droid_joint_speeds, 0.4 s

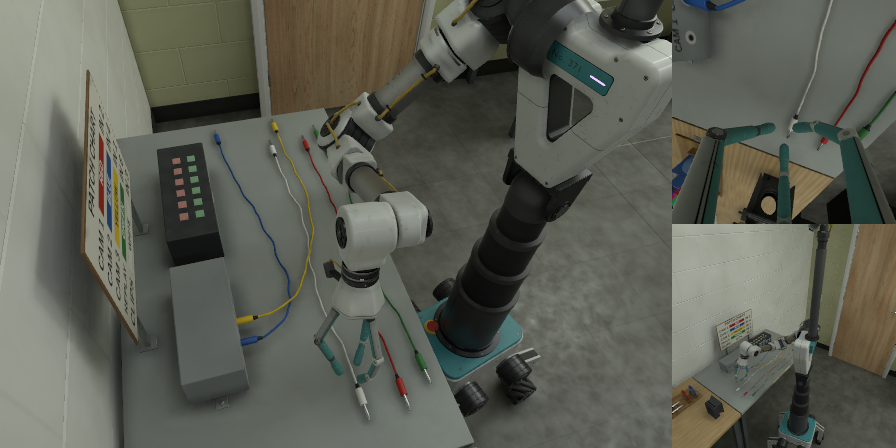R joints 42 18 -63 115 42 -94 -79, 497 94 84, 17 29 -94, -90 43 -3, 30, tips 0 -22 200, 19 11 199, -19 11 199. Torso joints 402. Base. Camera 736 369 920, -35 -53 -77, -86 51 4

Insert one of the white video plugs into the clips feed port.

[0.13, -0.14, -0.14, -0.27, 0.16, -0.05, -0.28, 0.83, 0.000, 0.000, 0.000, 0.000, 0.000, 0.000, 0.000, 0.000, 0.000, 0.000, 0.000, 0.000, 0.000]
